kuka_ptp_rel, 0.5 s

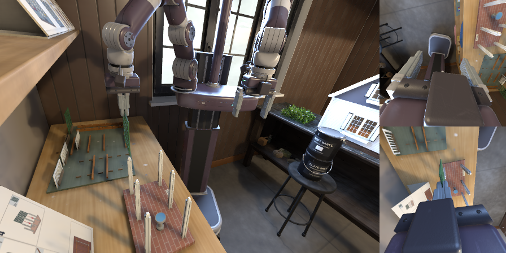R joints 35 23 7 103 -4 50 128, 364 -423 1207, -7 -2 -100, -34 94 1, 2. L joints -28 21 5 99 0 55 28, 413 1 1244, 0 0 -100, 0 -100 0, 94. Torso joints 897. Base. Camera 916 -302 1448, -87 17 -46, 14 98 11

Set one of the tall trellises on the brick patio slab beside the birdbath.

R: PTP_REL {A1 0.50, A2 -0.46, A3 0.09, A4 0.50, A5 0.14, A6 -0.27, A7 -0.58}
R: GRIP(0.0)
L: PTP_REL {A1 -0.50, A2 -0.65, A3 0.07, A4 0.63, A5 -0.16, A6 -0.17, A7 0.59}
SET_base({forward 127.7, left 47.2, turn_left -0.01})
